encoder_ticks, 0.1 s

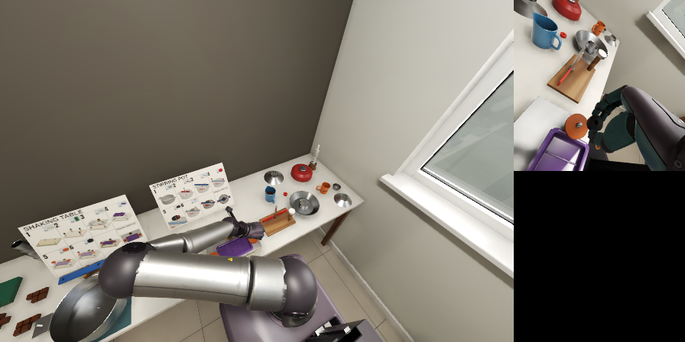R joints -61 77 -48 124 -128 -23 -107, 356 -46 156, 0 0 -100, -4 -100 0, 21, tips 15 27 124, 24 64 125, 6 62 125, -10 42 56, -22 42 51. Torso joints 901. Base. Camera 14 119 989, 63 -32 -71, -46 -89 0
1355,2919,1502,3455,590,1791,836,21,15,27,124,24,64,125,6,62,125,-10,42,56,-22,42,51,901,0,0,2048

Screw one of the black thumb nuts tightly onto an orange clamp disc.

1355,2929,1515,3451,598,1791,846,7,16,40,121,23,57,124,6,56,123,-11,43,56,-21,41,51,901,0,0,2048
